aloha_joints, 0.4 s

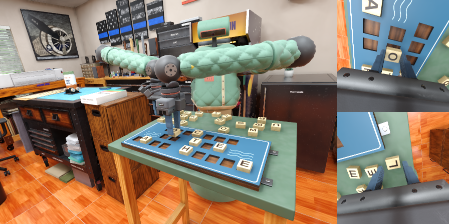R joints 125 57 -125 123 -77 76 84, 636 -277 46, 0 1 -100, -42 -91 -1, 46. L joints 99 8 -95 75 99 -89 -45, 843 -172 54, 0 0 -100, -93 38 0, 35. Torso joints 507. Base. Camera 1390 -45 297, -92 -24 -30, -22 97 -10
[1.722, 0.134, -1.649, 1.315, 1.725, -1.546, -0.785, 0.32, 2.189, 0.988, -2.173, 2.155, -1.340, 1.329, 1.474, 0.42, 0.507, 0.000, 0.000, 0.000]

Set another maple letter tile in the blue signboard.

[1.720, 0.132, -1.648, 1.311, 1.724, -1.544, -0.793, 0.22, 2.188, 0.987, -2.174, 2.154, -1.339, 1.332, 1.480, 0.42, 0.507, 0.000, 0.000, 0.000]
